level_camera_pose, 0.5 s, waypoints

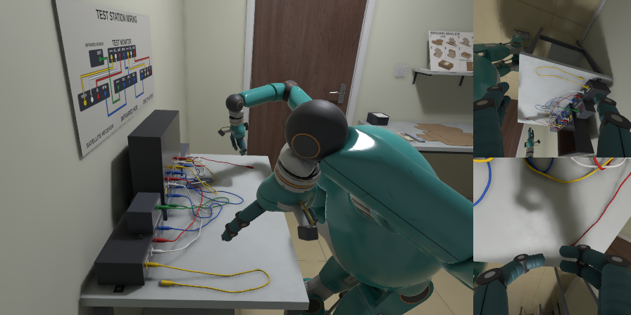R 34 482 1225, 13 97 22, -35 -17 92, 19, tips 0 -19 130, 12 18 130, -12 18 130. L 70 314 433, -12 90 41, -97 -1 -26, 126, tips 0 75 145, 12 -74 147, -12 -74 147. Base. Camera 613, 1 38 92, 100 -4 0
R508620556513597522465483592019t500500500i500500500m500500500 L517579358488590541403499474126t500500500i500500500m500500500 B500500500

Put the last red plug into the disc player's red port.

R523622560523597508529485595019t500499500i500501500m500501500
